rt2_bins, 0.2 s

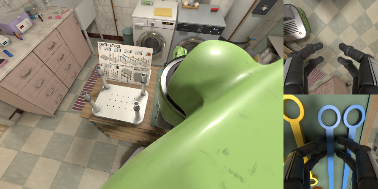R 338 -717 24, 4 -6 -100, 54 -84 7, 24, tips 19 -20 146, 18 20 147, -18 20 146, -18 -20 146. L 162 583 150, 0 0 -100, 26 97 0, 34, tips 18 25 146, 18 -25 146, -18 -25 147, -18 25 147. Base. Head -47 59. Camera 78 -51 805, 35 -38 -86, -73 -68 0

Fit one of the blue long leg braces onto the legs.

0 128 128 128 128 128 128 205 128 128 128 128 128 128 128 128 128 128 128 128 128 128 128 128 128 128 185 128 128 128 128 128 128 128 128 128 128 128 128 128 128 128 128 128
